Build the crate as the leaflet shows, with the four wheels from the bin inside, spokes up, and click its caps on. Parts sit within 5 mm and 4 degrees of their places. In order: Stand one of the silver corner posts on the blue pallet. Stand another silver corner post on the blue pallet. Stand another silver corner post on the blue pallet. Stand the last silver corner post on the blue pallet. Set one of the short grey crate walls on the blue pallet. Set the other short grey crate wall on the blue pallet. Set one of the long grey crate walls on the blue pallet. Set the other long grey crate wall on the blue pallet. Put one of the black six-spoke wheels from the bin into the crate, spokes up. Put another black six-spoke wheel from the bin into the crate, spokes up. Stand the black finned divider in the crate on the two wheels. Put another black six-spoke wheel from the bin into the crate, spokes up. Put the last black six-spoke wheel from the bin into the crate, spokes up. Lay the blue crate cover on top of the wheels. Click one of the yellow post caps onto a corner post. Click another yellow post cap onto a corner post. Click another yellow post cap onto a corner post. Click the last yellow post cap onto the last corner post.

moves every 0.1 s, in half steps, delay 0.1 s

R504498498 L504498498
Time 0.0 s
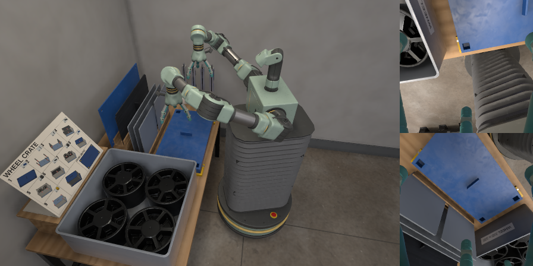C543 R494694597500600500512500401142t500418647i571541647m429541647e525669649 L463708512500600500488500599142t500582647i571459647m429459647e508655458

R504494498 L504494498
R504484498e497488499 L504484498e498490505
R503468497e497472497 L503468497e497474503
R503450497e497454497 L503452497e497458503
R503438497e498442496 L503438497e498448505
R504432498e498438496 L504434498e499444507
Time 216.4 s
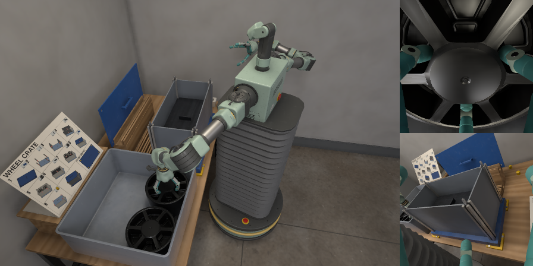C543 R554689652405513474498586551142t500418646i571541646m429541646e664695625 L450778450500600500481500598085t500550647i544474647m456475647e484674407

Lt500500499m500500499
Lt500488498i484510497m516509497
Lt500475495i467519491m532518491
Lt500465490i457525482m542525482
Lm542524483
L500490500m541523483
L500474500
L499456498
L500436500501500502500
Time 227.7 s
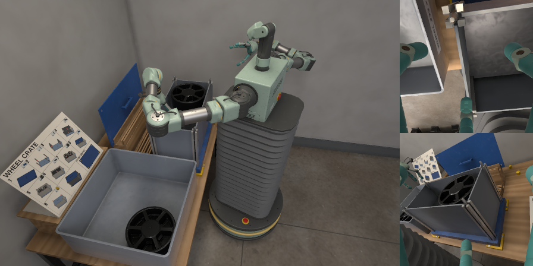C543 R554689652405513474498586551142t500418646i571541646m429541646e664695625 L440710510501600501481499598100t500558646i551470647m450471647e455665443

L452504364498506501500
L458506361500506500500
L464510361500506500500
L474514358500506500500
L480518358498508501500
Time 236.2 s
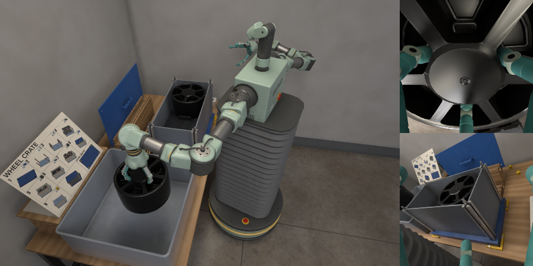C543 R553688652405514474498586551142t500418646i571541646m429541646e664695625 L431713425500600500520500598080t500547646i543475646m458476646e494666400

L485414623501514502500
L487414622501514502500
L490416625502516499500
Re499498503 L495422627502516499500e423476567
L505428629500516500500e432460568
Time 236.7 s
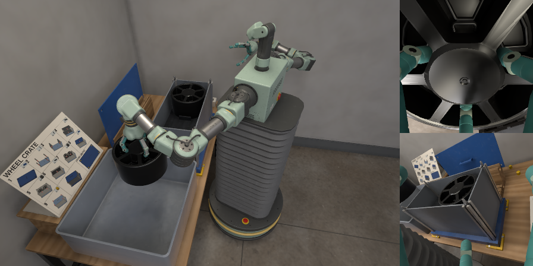C543 R553689652405514474498586551142t500418646i571541646m429541646e664695625 L428697450500600500530500595080t500547646i543475646m458475646e478665412

L515434631500516500500e442446565
L526440633498516501500e448446565
L537450632500518500500e452450565
L548460632500518500500e456450568
L556470630500518500500e457462570
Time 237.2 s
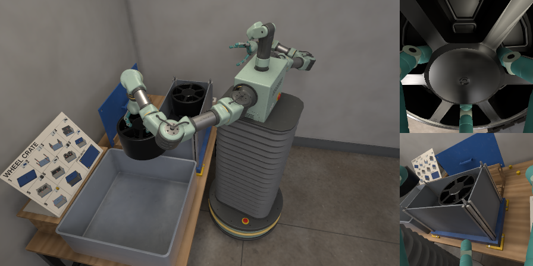C543 R553689652405514474498586551142t500418646i571541646m429541646e664695625 L431687477500600500542500591080t500547646i543475646m458475646e466655425

L562478628500518500500t500468491i456522483e455476575
L567486626500518500500e453486582
L573490623502516499500e454492588
L575492624502516499500
L577490623502516499500i455523482
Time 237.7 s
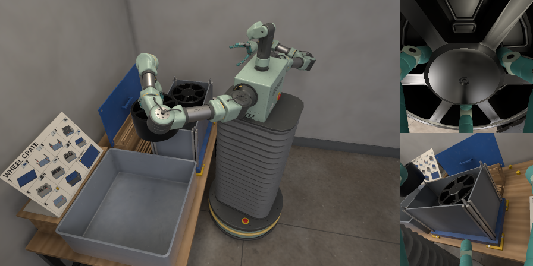C543 R553689652405514474498586551142t500418646i571541646m429541646e664695625 L442686501500600499552501585080t500546646i543475646m458475646e459652438

L574492622500518500500
L573492619500518500500
L571492615500518500500
L562494599503514501500
L549498576502510499500
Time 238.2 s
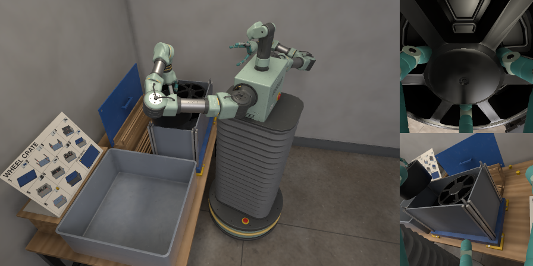C543 R554689652405514474498586551142t500418646i571541646m429541646e664695625 L458686529500600499563501578080t500546646i543475646m458475646e450651467

L532500547502506499500
hold
L506494504
hold
Lt500469491i455522482m544521482
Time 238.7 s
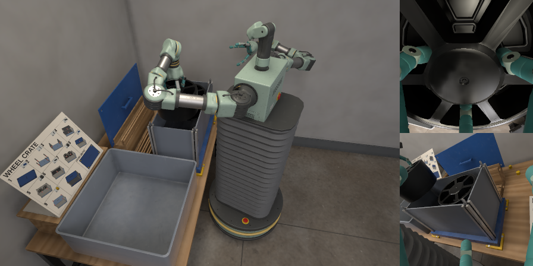C543 R554689652405513474498586551142t500418646i571541646m429541646e664695625 L463687538500600500566500575080t500546646i543475646m458475646e449652473

hold
hold
hold
hold
L501488493
hold
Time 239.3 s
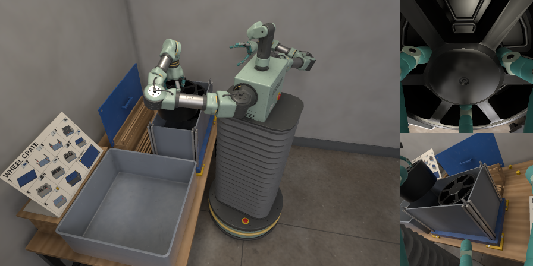C543 R554689652405513474498586551142t500418646i571541646m429541646e664695625 L464687538500600500566500575080t500546646i543474646m458475646e449652473

hold
hold
hold
L502502499501502502500e497514508
L503512501e495522504
L503524501499502503500e494528507
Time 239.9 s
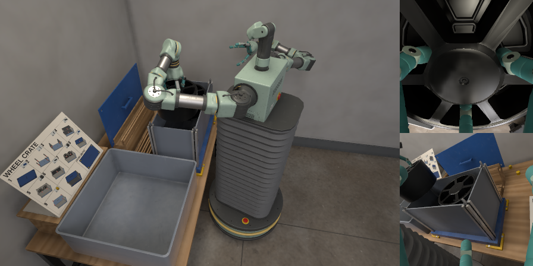C543 R554689652405513474498586551142t500418646i571541646m429541646e664695625 L463687537500600500566500575080t500546646i543474646m458475646e449653473

L503528501e495526504
L502530499t500470491i455521482m545521481e496526500
L504532498e496528495
L503534497e497526493
L503538497m544520482e497530493
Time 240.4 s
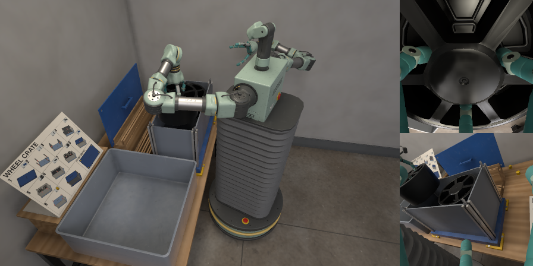C543 R554689652405513474498586551142t500418646i571541646m429541646e664695625 L463696538499600500567501575080t500546646i543474646m458475646e448661474

L501544497e498528496
L500552496e499534492
L502562495e498544490
L501572493e500560491
L501576493e501562488
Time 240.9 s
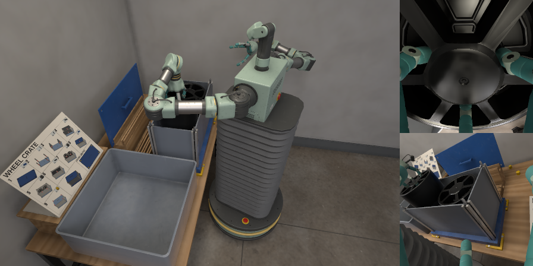C543 R554689652404513474498586551142t500418646i571541646m429541646e664695625 L463709538499600499567501575080t500546646i543474646m458475646e448670472

L501576493e503558488
L502564495e504548489
L500552496e504540489
L501540497e504532494
L502530499e502522495
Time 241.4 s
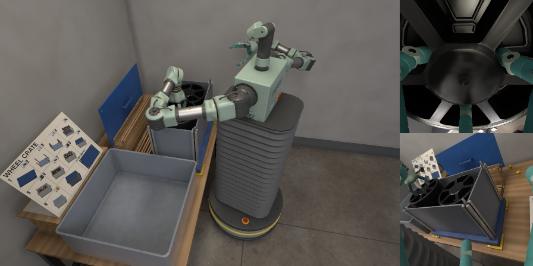C543 R554689652405513474498586551142t500418646i571541646m429541646e664695625 L463725537499600500567501575080t500546646i543474646m458474646e449681470

L504524498e502516499
L503518501e501516497
L504516498e502516499
L503512501e501508502
L502506499e500504500
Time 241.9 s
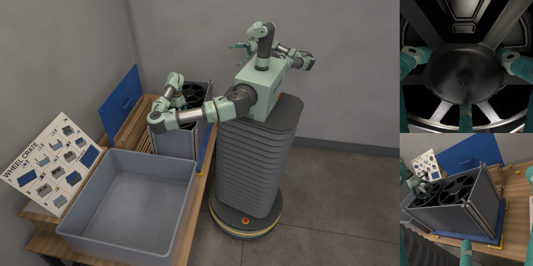C543 R554689652404513474498586551142t500418646i571541646m429541646e664695625 L463732538499600500566501575080t500546646i543474646m458474646e450685470

hold
hold
hold
L501502497t500478495i465517490m534517490
L501500497t500493499i487506499m513505499
L501498497t500501500i501500500m499500500
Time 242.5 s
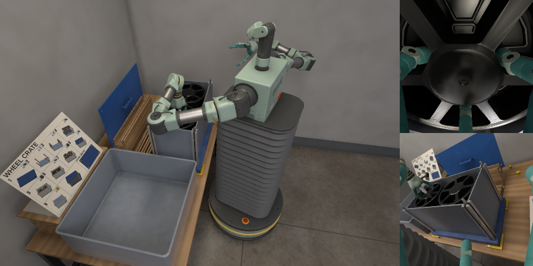C543 R554689652405513474498586551142t500418646i571541646m429541646e664695625 L463733538499600500567501575081t500546646i543473647m458474646e450685470

L501494497t500502500i502499500m499499500
L501474497t500503500i502499500m498499500
L501450497t500504500i503498500m497498500
L501418497t500506500i504499500m496499500
L503396497i502500500
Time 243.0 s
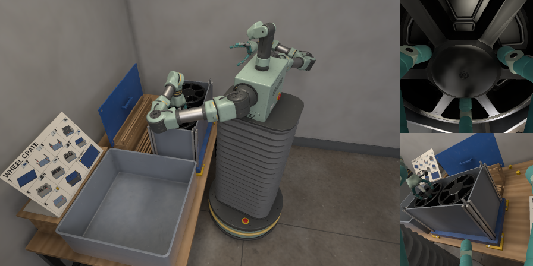C543 R554689652405513474498586551142t500418646i571541646m429541646e664695625 L463726538499600499567501575091t500552646i547471647m454472647e449681471

L503384497i500501500m499501500
L501386497t500501501
L501404497i499501500
L500428496
L500456496
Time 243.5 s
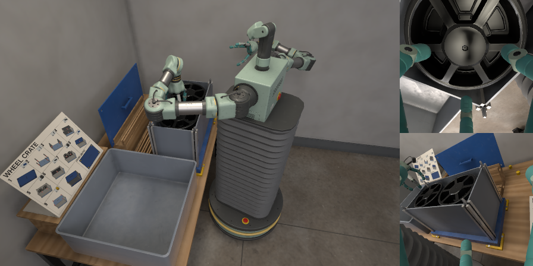C543 R554689652404513474498586551142t500418646i571541646m429541646e664695625 L463705538499600500567501575094t500554647i548472647m452472647e448665472

hold
L501492497
hold
hold
L486500508498508505500t500493500i493504500m507504500
L470500520497516512500t500489500i490506500m511506500
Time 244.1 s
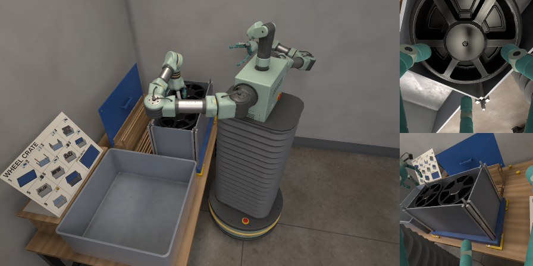C543 R554689652405513474498586551142t500418646i571541646m429541646e664695625 L463703538499600499567502574090t500553647i546473647m454473647e448663473

L448502536494526520500t500490500i490506500m510506500
L435502546494532525500t500489500i490506500m510506500e502472548
L427504552491536528500t500488500i490506500m510506500
L424504556492538530500t500487500i490506500m510506500
L422504557490538531500t500487500i489506500m511506500
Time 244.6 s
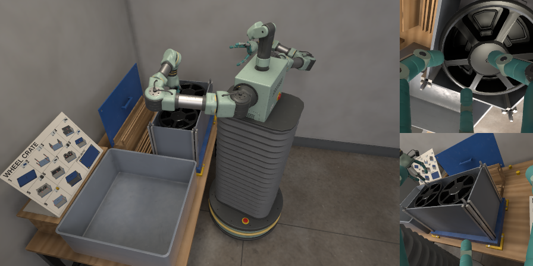C543 R554689652404513474498586551142t500418646i571541646m429541646e664695625 L450704548482598496580518557053t500534647i531482647m469483647e448657482

L420502556492538532500t500494500i491506500m509505500
L422504555491538533500t500495500i495503500m505503500
L422504555492540532500t500496499i496502499m503502499
L422504555490540531500t500488496i488507495m512507495
L422504555492538530500t500499500i499501500m501501500
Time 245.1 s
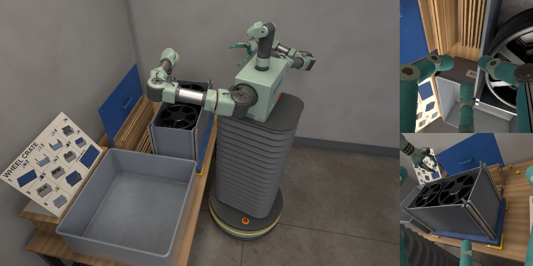C543 R554689652405513474498586551142t500418646i571541646m429541646e664695625 L434705559462592497586537534034t500524647i522487646m478487646e449653490

L422504555490538531500e508492542
L422506555492538532500e508490538
L422504555491540533500e508494538
L420508556492540532500e507500536
L416518553491538535500e507508536
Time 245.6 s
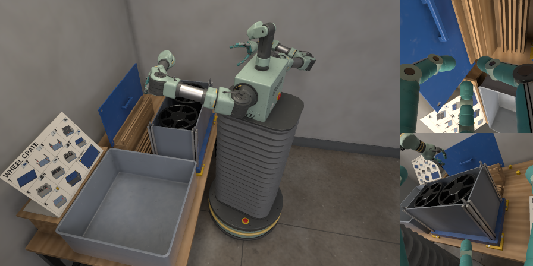C543 R554689652404513474498586551142t500418646i571541646m429541646e664695625 L415706572441580505580559504032t500524647i521488647m479488646e451652499

L411534551494534536500e507514541
L410560544497528537500e506530543
L412582537499520538500e504558544
L417602526503512536500e505576546
L427608517504506533500e509586544
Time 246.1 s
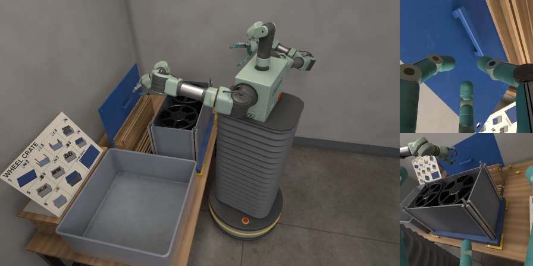C543 R554689652405513474498586551142t500418646i571541646m429541646e664695625 L396719582424563514562578488032t500524647i521488647m479488646e452659508

L443594510505504526500e509578540
L459572505505502520500e510570533
L477542502506500513500
hold
hold
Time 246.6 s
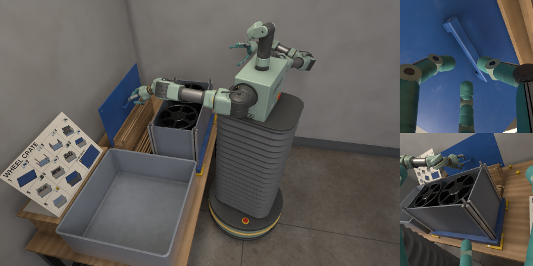C543 R554689652404513474498586551142t500418646i571541646m429541646e664695625 L386733584416552517551586490032t500524647i521488647m479488646e454671513

hold
hold
L488508499
L477516502
L465526505
L459528505
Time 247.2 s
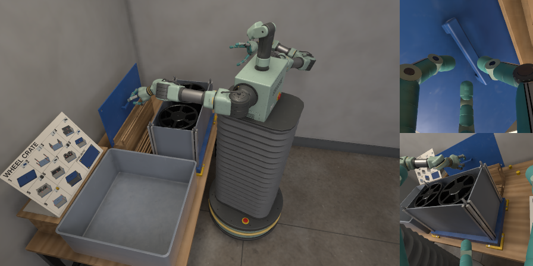C543 R554689652405513474498586551142t500418646i571541646m429541646e664695625 L385734585416551517550586490032t500524647i521488647m479488646e454672514

L460526505498500501500
L469520503
L482512499500500500500
L493504499
hold
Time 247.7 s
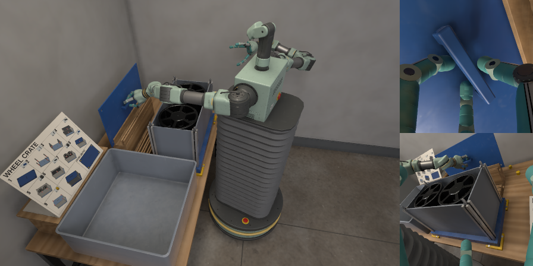C543 R554689652405513474498586551142t500418646i571541646m429541646e664695625 L377739586416552516550586490032t500524647i521488647m479488646e457680519

hold
hold
L498498496t500495500i496502500m503502500
L497498497i491505500m509505500
L496500495t500494500i491505500m509505500
L494502496t500494500i495503500m505503500
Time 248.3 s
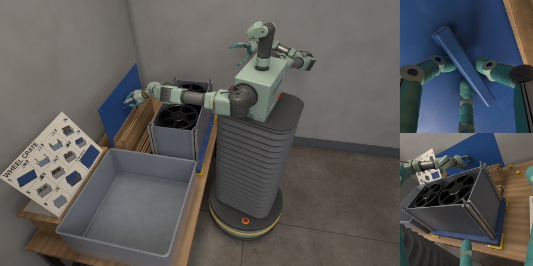C543 R554689652404513474498586551142t500418646i571541646m429541646e664695625 L377739586416551517551586490023t500520647i517490647m483490647e457681519

L494504496t500498499i497501498
L492506497t500488493i484509490m516509490
L492506497t500477486i471517479m528517479
L493506499t500472482i466521471m534520471
Li475516478m525516478
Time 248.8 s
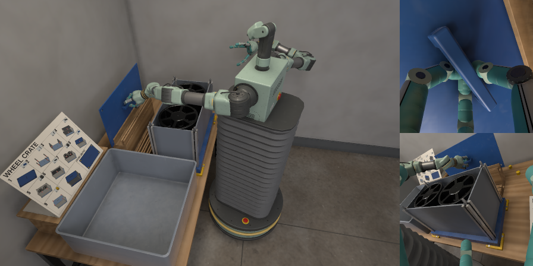C543 R553689652405514473498586551142t500418646i571541646m429541646e664695625 L375741586416552516551586490000t500512643i505497640m494497641e458683521

Lt500477485i476514479
hold
hold
hold
L504468498
L505440498
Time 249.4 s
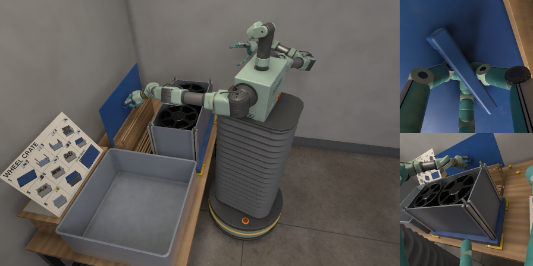C543 R554689652405513474498586551142t500418646i571541646m429541646e664695625 L375741586416552516551585490000t500511643i505498640m495498640e458683521

L505400498
L510368498501500502500m525513479
L523364492499500492500
L537370490495500480500
L551388486494498468500t500477485
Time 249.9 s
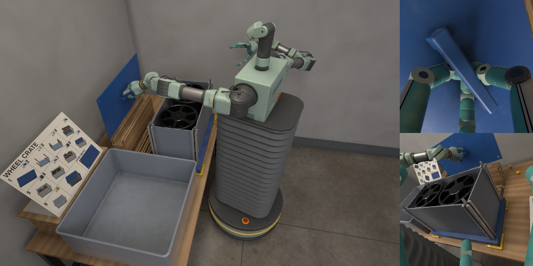C543 R554689652404513474498586551142t500418646i571541646m429541646e664695624 L378719586418555516554583489000t500511643i505499640m495499640e455665515

L561406484493498459500
L570416484491500456500
L573420483490500452500
L573420483491500451500
L571422483491500451500
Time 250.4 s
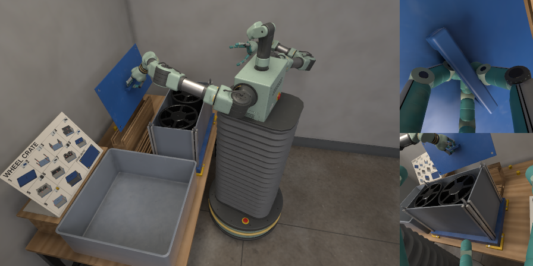C543 R554689652405513473498586551142t500418646i571541646m429541646e664695625 L391703583439578511577562485000t500511643i505499640m495499640e456647512

L574428484491500451500
L577434485491502451500
L582444483491502451500
L586456481492500453500
L592472481492500453500
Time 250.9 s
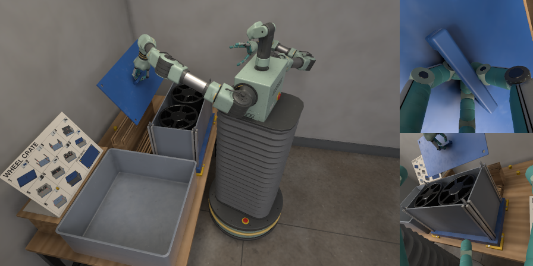C543 R554689652404513474498586551142t500418646i571541646m429541646e664695625 L408691580469595506593532481000t500511643i505499640m495499640e460638514

L598486478491500451500
L603500476491500451500
L607514474490500452500i476513480
L611526474490500452500
L615536473490500452500
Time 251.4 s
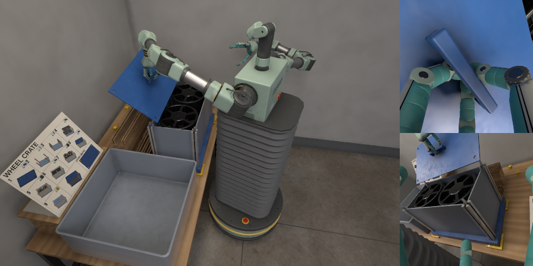C543 R554689652405513474498586551142t500418646i571541646m429541646e664695625 L430692576502600499598498480000t500511643i504499640m495499641e460636513

L619542473491500451500
L619544473491498451500t500477485
L621546472491498451500
L619546473490500452500i476513479
L615546473490500454500
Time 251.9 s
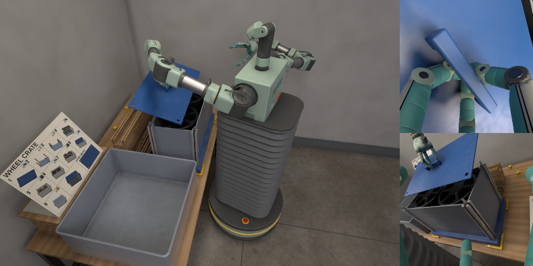C543 R554689652405513473498586551142t500418646i571541646m429541646e664695625 L455702571536593493591464482000t500511643i504498640m495499641e455644507

L605546475492500458500
L575548482495500469500
L543546488
L516532493
hold
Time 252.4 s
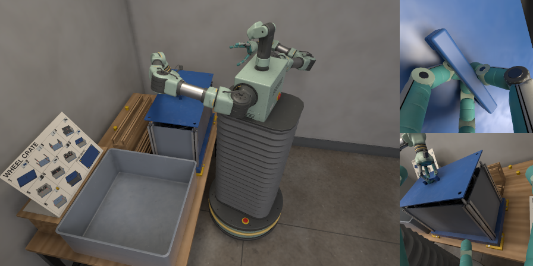C543 R554689652405513474498586551142t500418646i571541646m429541646e664695625 L470712568553584489582446484000t500510643i504498640m495498641e452655505

L503502497
hold
hold
hold
L498496496498502495500
L497498497494504492500
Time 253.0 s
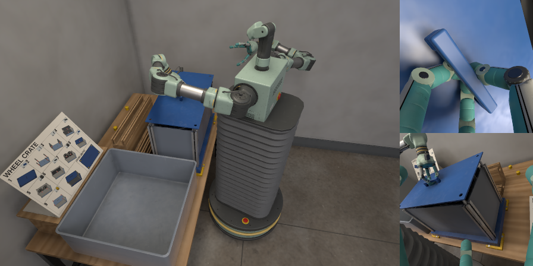C543 R554689652405513474498586551142t500418646i571541646m429541646e664695625 L470713568553584489582445484000t500510643i504498640m495498641e452655505

hold
hold
hold
hold
hold
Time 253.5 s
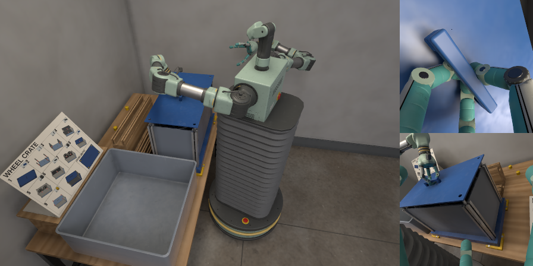C543 R554689652405513474498586551142t500418646i571541646m429541646e664695625 L470713568556581486580442484000t500510643i504498640m495498641e453656507

L500500496
L502504495502500499500
L502508495
L502510495
L500510496
L501510497
